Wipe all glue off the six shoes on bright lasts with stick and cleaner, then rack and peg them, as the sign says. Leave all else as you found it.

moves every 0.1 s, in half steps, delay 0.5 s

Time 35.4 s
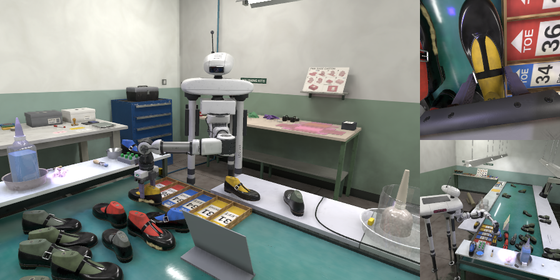C514 R430638535500600500553500585056e520578545

R503544503
R502542501499500502510
R500528500499500502509
hold
hold
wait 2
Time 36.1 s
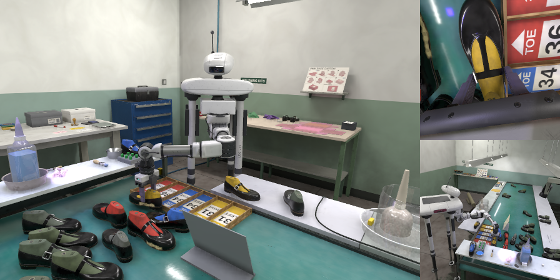C514 R430644535500600501553500585056e521581545

hold
hold
R500466500e498488499
R497430497e494474498
R477410481500502500500
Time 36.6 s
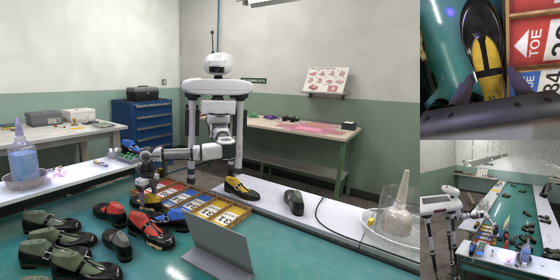C514 R430648535499600500553500585065e521583545

R451418460501506498523
R423448439501510498500
R405478424498512499500
R397500416498514499500
R400508420498514499500
